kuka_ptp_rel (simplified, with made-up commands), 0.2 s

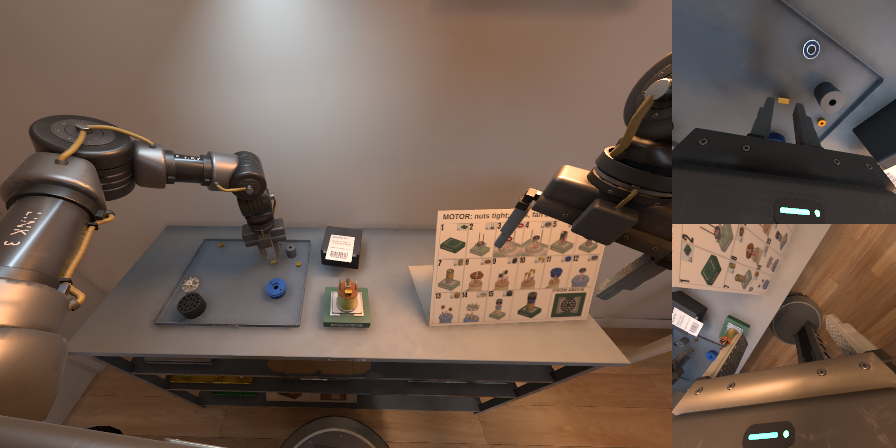R joints 150 41 -113 133 -74 44 -142, 359 -267 340, 0 0 -100, -64 -77 0, 110. L joints 102 28 -121 93 -64 10 -5, 558 256 50, 0 0 -100, 36 -93 0, 28. Torso joints 687. Base. Camera 133 9 589, 73 8 -67, 11 -99 0

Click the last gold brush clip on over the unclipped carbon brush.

L: PTP_REL {A1 -0.16, A2 -0.03, A3 0.00, A4 -0.12, A5 0.05, A6 -0.06, A7 0.20}
